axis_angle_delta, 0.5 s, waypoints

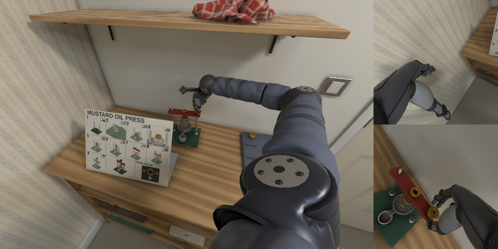R 520 -588 193, -1 0 -100, 80 -61 -1, 37, tips 15 21 124, 24 72 125, 6 73 125, -10 41 65, -22 40 58. L 556 253 428, 0 0 -100, -100 0 0, 96, tips 15 12 123, 21 -106 124, 4 -106 125, -13 -107 122, -28 -104 102. Base. Head -47 41. Camera 108 -62 669, 51 -55 -66, -73 -68 0

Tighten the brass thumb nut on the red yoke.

right position: 0.0 0.0 0.2; rotation: 0.01 -0.01 1.00 43.3; gripper: 3.7; thumb: 0.0 0.0 0.0; index: 0.0 0.0 0.0; middle: 0.0 0.0 0.0; ring: 0.0 -0.1 0.1; little: 0.1 0.0 0.2
left position: 0.0 -0.1 0.0
base: 0.0 0.0 0.0
head: 0.1 0.0
